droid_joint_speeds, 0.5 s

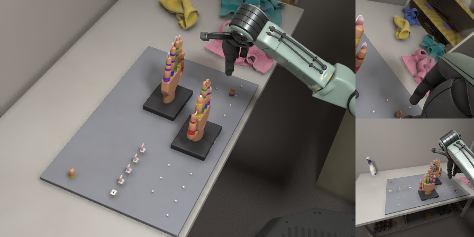R joints 7 2 115 -40 -107 62, 465 -171 163, -5 -3 -100, 8 -100 2, 11, tips 20 35 149, 21 77 150, 8 52 90, -13 48 80. Torso joints 660. Base. Camera 524 1120 1154, 3 -73 -69, -98 -14 10

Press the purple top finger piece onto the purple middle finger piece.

[0.14, 0.09, -0.34, 0.01, -0.13, 0.63, 0.91, 0.000, 0.000, 0.000, 0.000, 0.000, 0.000, 0.000, 0.000, 0.000, 0.000, 0.000, 0.000, 0.000, 0.000, 0.000, 0.000]
